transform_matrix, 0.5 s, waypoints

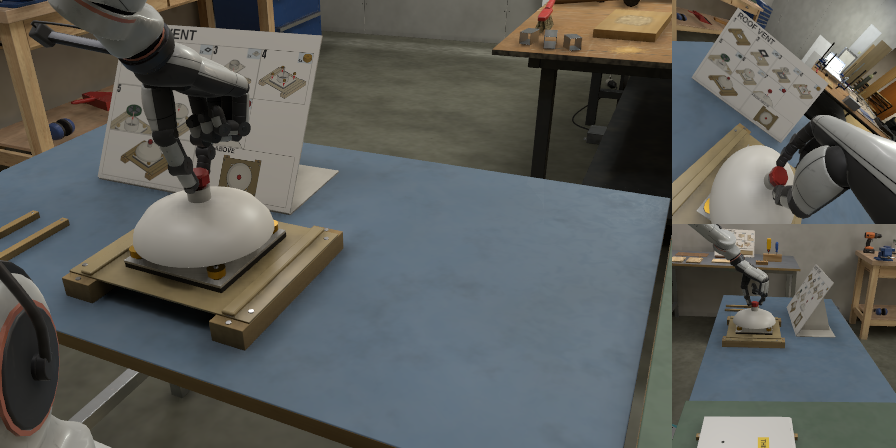R 573 224 161, 0 -1 -100, 100 4 0, 15, tips 14 40 176, 28 90 178, 10 64 99, -14 58 88, -31 58 80. Base. Camera -95 -347 526, 78 42 -47, 46 -89 -4
matrix: -0.036 0.999 0.004 0.573 0.999 0.036 -0.007 0.224 -0.007 0.004 -1.000 0.161; gripper: 0.015; thumb: 0.014 0.040 0.176; index: 0.028 0.090 0.178; middle: 0.010 0.064 0.099; ring: -0.014 0.058 0.088; little: -0.031 0.058 0.080
base: 0.000 0.000 0.000

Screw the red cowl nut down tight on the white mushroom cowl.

matrix: -0.038 0.999 -0.004 0.573 0.999 0.038 0.000 0.225 0.000 -0.004 -1.000 0.162; gripper: 0.021; thumb: 0.022 0.036 0.177; index: 0.022 0.095 0.178; middle: 0.010 0.064 0.098; ring: -0.014 0.059 0.087; little: -0.031 0.058 0.079
